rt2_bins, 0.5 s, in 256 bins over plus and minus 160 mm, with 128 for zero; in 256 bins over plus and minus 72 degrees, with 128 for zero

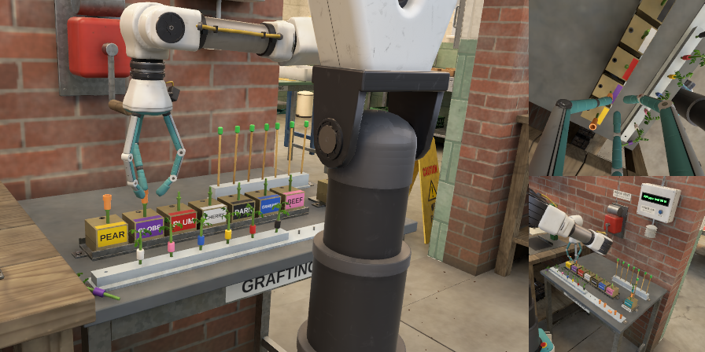R 435 137 116, 0 0 -100, -99 -12 0, 26, tips 0 -18 198, 18 11 200, -17 10 199. Camera -446 414 401, 83 -49 -27, -50 -86 5

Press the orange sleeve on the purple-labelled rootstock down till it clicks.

0 127 127 121 128 128 128 211 128 125 130 128 128 128 128 128 128
